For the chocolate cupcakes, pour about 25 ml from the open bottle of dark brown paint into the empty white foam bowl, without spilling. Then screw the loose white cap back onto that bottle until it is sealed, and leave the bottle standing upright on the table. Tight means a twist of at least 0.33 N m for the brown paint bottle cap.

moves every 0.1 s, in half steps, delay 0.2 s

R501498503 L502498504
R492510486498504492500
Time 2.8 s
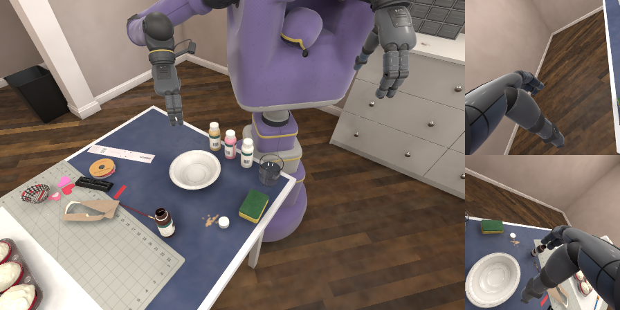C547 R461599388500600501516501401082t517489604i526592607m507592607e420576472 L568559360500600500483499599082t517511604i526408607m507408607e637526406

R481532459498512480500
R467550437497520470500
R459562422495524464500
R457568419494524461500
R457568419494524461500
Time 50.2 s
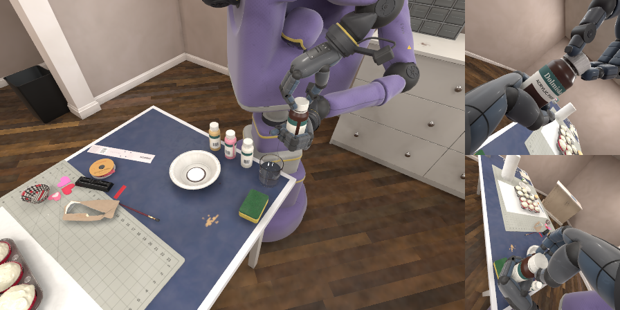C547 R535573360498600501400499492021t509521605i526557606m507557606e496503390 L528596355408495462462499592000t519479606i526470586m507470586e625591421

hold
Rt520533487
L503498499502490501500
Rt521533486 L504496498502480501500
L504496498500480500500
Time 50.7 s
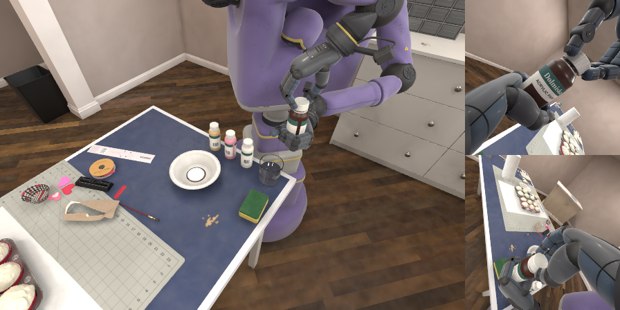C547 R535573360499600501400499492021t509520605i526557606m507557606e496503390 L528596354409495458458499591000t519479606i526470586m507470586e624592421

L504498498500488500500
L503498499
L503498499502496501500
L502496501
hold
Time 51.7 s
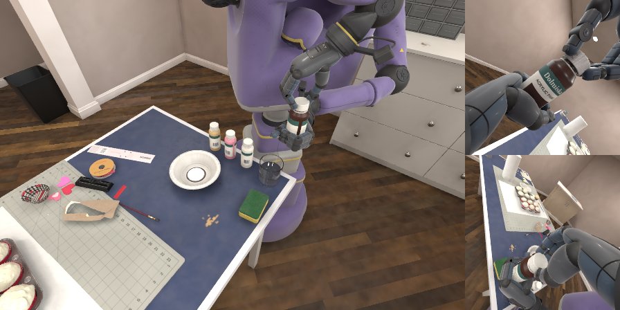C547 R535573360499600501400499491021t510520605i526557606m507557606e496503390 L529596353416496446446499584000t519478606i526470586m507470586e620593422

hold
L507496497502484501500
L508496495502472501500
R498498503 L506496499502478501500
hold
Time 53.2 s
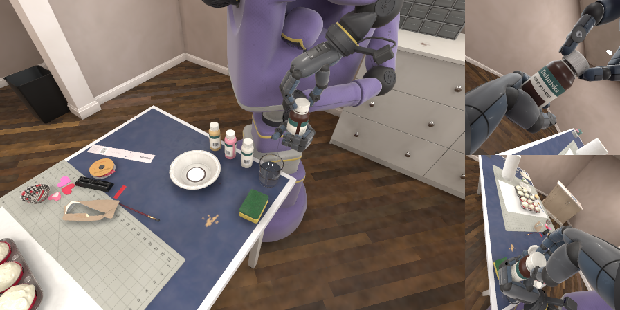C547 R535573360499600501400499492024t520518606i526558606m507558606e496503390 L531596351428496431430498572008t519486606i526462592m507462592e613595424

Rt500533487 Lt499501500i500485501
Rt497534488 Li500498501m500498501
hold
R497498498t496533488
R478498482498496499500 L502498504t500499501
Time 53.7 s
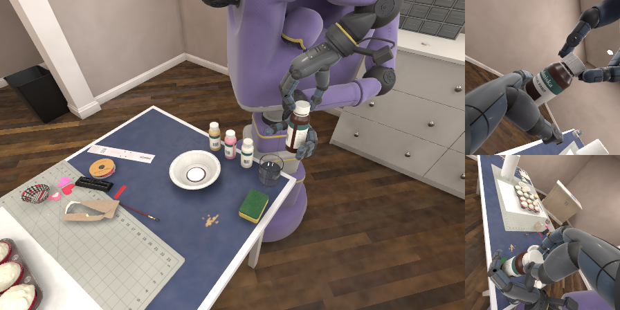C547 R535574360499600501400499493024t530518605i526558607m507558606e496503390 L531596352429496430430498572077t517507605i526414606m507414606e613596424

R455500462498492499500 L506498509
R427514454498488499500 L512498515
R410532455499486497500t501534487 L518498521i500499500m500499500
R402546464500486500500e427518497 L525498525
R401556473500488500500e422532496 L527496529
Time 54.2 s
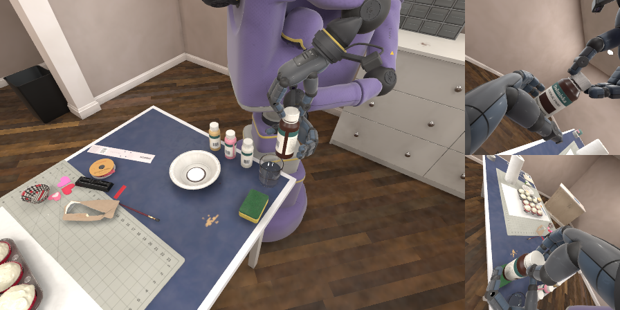C547 R526575353499600500401499487024t524518606i526558607m507558607e488504389 L532596353428496430430498572076t517506606i526415607m507415607e614596425

R404560480500490500500t502533487e412552494 L529498530e533504507
R403562482498490499500e408564499 L528498527e529502506
R403562482497490501500e411568506 L515498517
R403562482499488502500e416570513
R403562482500488500500e422572519 L501496503
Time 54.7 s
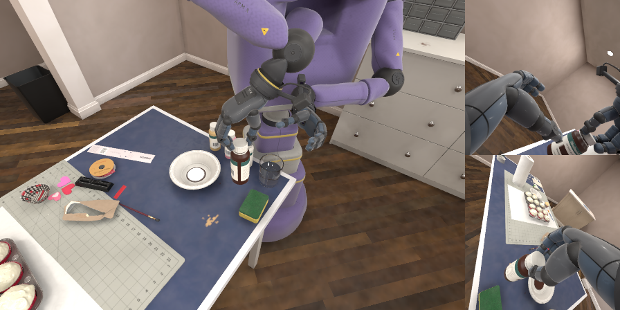C547 R500591345500600500403500476024t520519606i526558607m507558607e465515388 L539596360428496430430498572076t517506606i526414607m507414607e622598427

R403562482500490500500e427566525 L502496501e499498497
R403560482497490501500e440556528
R403562482497490501500e449552529
R406564484499490502500e461548525
R414570484500490500500e475540517
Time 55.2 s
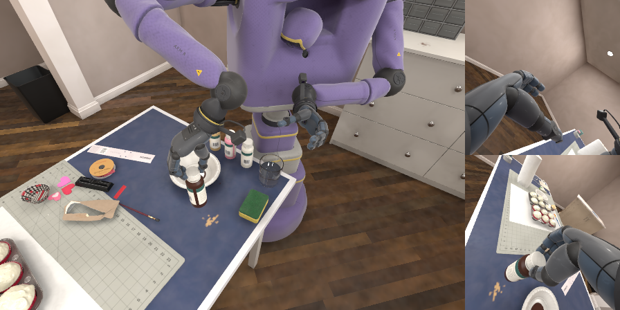C547 R473608339500600500406500466024t519519606i526558607m507558607e445532394 L539596360428496430430498572076t517506606i526414607m507414607e623598427

R433582486500492500500e490546508
R456590491e501560503
R479580499497498501500t505533487e514552492
R496560502
R503528502
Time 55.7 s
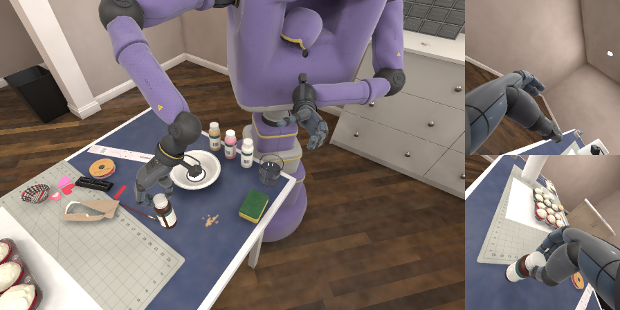C547 R453630335500600501409500460024t519519606i526558607m507558607e438546399 L539596360428496430430498572076t517506606i526414607m507414607e623598427

R503508502500500500500
hold
hold
hold
hold
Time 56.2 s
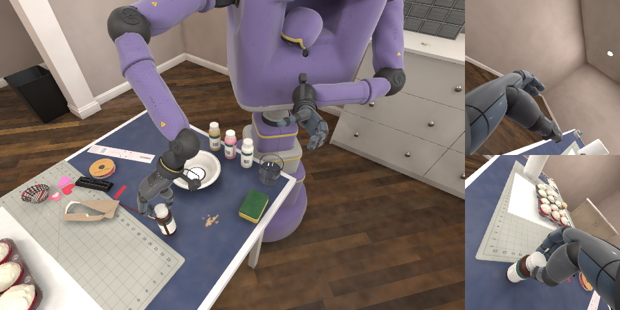C547 R452639335500600500409500459023t517519606i526558607m507558606e441550397 L539596360428496430430498572076t517506606i526414607m507414607e623598427

R502494501
R502492501
hold
hold
hold
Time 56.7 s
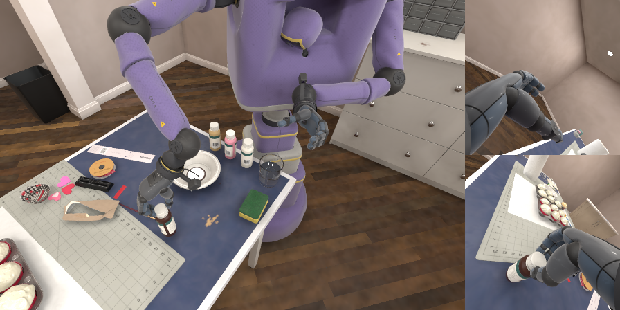C547 R452639335500600500409500459023t517519606i526558607m507558606e441550397 L539596360428496430430498572076t517506606i526414607m507414607e623598427

R502516504501500503500
R502532504
R503524502501500503500
hold
hold
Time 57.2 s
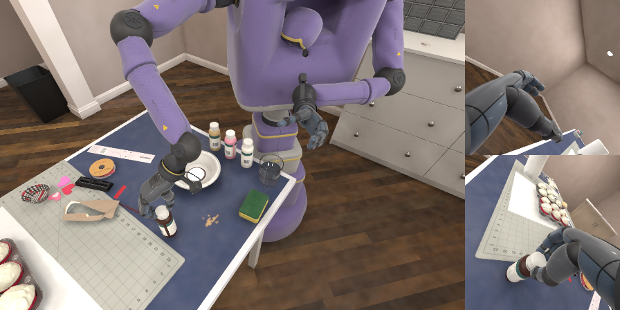C547 R452642335499600500409499459023t517519606i526558607m507558606e442552396 L539596360428496430430498572076t517506606i526414607m507414607e623598427

hold
Rt506525492i500484493m500491497
Rt502509498i500494498m500497499
Rt500499500i500501500m500501500
Rt500497500i500503500m500503500
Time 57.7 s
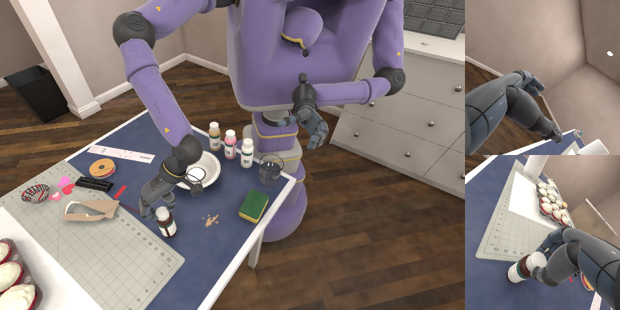C547 R452642335498600500409498459023t516519606i526558606m507558606e443553396 L539596360428496430430498572076t517506606i526414607m507414607e623598427

Rt501496500i500505500m500505500
Rt501487500i500516500m500513500
Rt501489500i500513500
Rt500494500i500508500
hold
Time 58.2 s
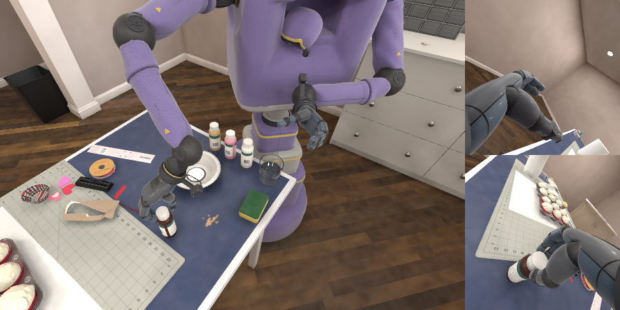C547 R452643335498600501409499459037t516512606i526565607m507565607e443553396 L539596360428496430430498572076t517506606i526414607m507414607e623598427

Rt500501500
R501494503
R501478503
R502456504
R506432506
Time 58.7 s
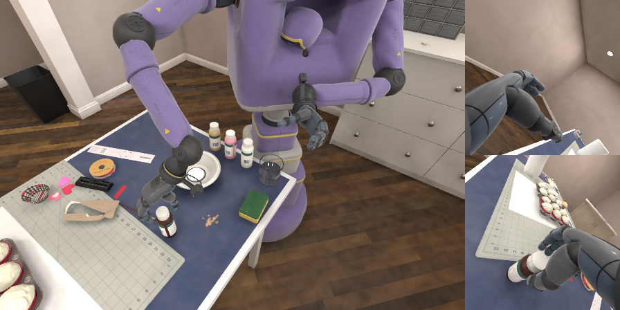C547 R452643335498600500409499459050t517507606i526573607m507573607e443553396 L539596360428496430430498572076t517506606i526414607m507414607e623598427

R507416511e474458515
R513412520e476452516
R518418528
R518434528
R514452523
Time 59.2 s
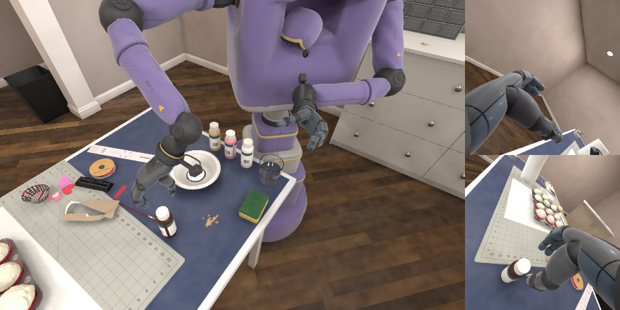C547 R453626337498600500409498459050t517507606i526573607m507573607e437544400 L539596360428496430430498572076t517506606i526414607m507414607e623598427

R509474513
R506490506
hold
hold
hold
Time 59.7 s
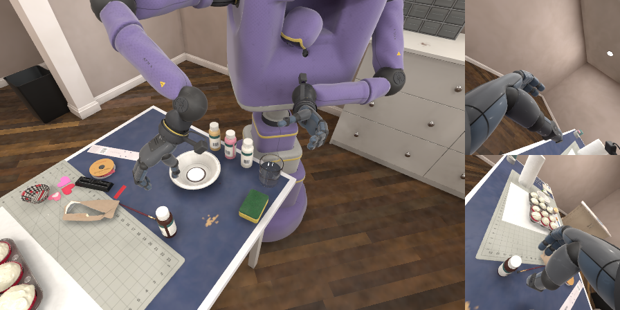C547 R456616341498600500409499459050t517507606i526573607m507573607e433539403 L539596360428496430430498572076t517506606i526414607m507414607e623598427

hold
hold
hold
hold
hold
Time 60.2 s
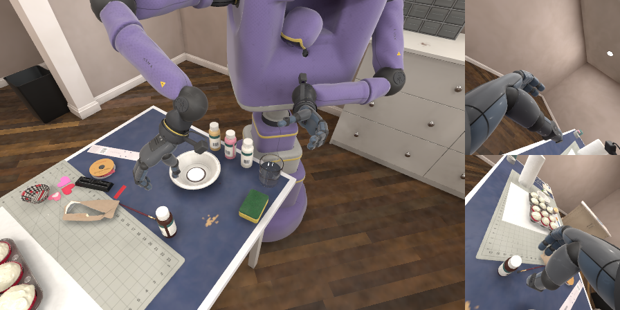C547 R456616341498600501409499459050t517507606i526573607m507573607e433539403 L539596360428496430430498572076t517506606i526414607m507414607e623598427

hold
hold
hold
hold
hold
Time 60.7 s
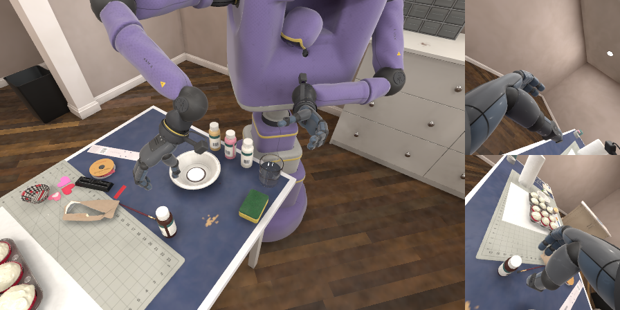C547 R456616341498600501409499459050t517507606i526573607m507573607e433540403 L539596360428496430430498572076t517506606i526414607m507414607e623598427

hold
hold
hold
hold
hold
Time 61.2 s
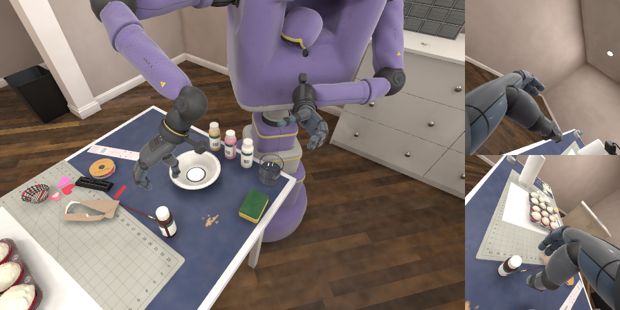C547 R456616341498600501409499459050t517507606i526573607m507573607e433540403 L539596360428496430430498572076t517506606i526414607m507414607e623598427

done
